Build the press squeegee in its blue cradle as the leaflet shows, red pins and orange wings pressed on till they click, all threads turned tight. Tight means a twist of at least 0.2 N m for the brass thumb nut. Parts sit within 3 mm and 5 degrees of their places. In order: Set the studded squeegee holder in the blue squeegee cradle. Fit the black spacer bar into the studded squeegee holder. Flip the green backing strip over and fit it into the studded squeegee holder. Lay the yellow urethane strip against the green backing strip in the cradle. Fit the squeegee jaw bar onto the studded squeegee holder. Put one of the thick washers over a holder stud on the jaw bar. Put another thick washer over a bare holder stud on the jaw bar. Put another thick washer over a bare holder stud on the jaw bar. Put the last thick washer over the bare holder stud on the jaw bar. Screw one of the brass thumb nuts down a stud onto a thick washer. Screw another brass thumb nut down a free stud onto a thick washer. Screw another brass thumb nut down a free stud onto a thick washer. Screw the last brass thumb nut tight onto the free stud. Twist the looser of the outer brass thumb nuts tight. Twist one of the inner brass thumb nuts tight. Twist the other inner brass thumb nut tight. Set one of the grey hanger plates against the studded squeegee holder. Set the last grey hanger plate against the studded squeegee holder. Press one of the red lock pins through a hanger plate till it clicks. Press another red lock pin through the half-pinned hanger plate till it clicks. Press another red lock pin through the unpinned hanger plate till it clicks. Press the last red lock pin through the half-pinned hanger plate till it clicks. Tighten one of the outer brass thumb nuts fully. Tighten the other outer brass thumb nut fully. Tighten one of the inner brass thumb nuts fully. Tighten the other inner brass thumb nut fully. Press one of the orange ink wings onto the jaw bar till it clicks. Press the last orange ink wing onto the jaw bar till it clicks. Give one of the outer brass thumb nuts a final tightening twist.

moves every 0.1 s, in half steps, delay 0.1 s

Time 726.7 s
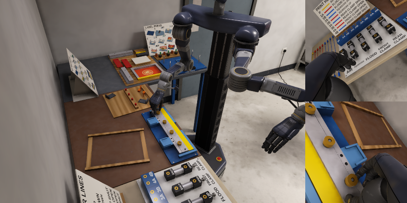C537 R507739545500600500440500420018t516524624i515571626m506543574r490540566l478539559e563697633 L634684421500600500591500542096t515512623i521394624m504394625r487393622l472396602e597631470

R510498455i500499500
R532498465
R534498499
R519498536t503507499
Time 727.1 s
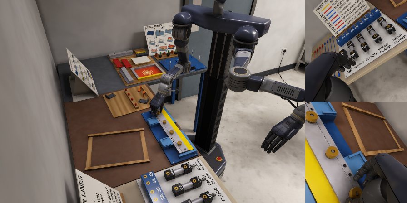C537 R510739537500600500440500420020t514521625i515570626m506543574r490540566l478539559e558699628 L633684421500600500591500541096t515512623i521394624m504394625r487393622l472396602e597631470

R491500550t501502500
R468500542
R472502530t500499500
Ri500495499
